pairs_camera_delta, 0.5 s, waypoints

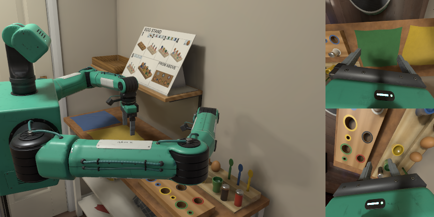R 158 225 1130, -4 93 36, 32 -33 89, 48. L -161 89 1336, -3 93 35, -39 -34 86, 110. Base. Camera 741, 3 -93 -35

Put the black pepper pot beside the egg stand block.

R: position x=+85 y=+21 z=-37 rotation rx=-1.3 ry=+32.7 rz=+12.1 | L: position x=+0 y=+0 z=+0
